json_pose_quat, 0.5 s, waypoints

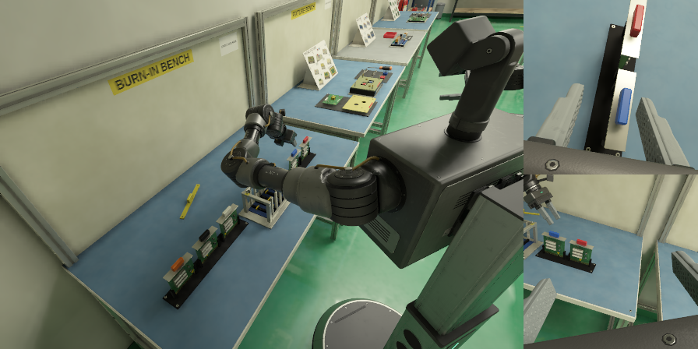R 426 -455 409, 71 67 -21, 69 -59 42, 110. L 673 89 184, 38 -52 -76, -82 -57 -1, 51. Base. Camera -250 579 842, 73 -28 -63, -40 -91 -6
{"right": {"position": [0.426, -0.455, 0.409], "rotation": [0.098, -0.640, -0.442, -0.620], "gripper": 0.110}, "left": {"position": [0.673, 0.089, 0.184], "rotation": [0.153, 0.831, -0.438, 0.308], "gripper": 0.051}, "base": [0.000, 0.000, 0.000]}

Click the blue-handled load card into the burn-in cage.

{"left": {"position": [0.661, 0.069, 0.130], "rotation": [0.152, 0.829, -0.441, 0.308], "gripper": 0.026}}
